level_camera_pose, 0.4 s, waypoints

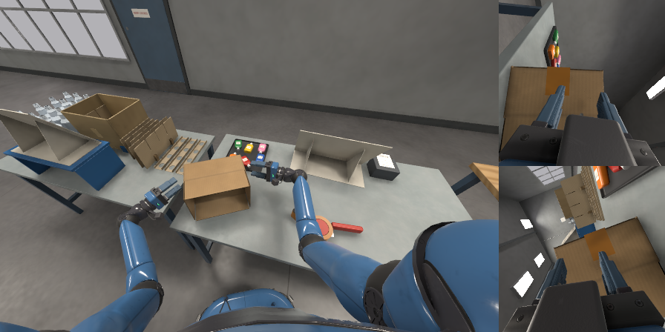R 21 624 563, -94 10 34, 4 98 -18, 56. L -342 623 463, 65 -8 76, 4 -99 -13, 56. Base. Head -9 47. Camera 767, 0 73 68, 100 0 0
R505656391406510534504598482056 L415656366565492576504401487056 B500500500 E500500

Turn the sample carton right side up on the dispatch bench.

R505656390407492535496599513056 L414656366566492575504401487056 B500499500 E501500
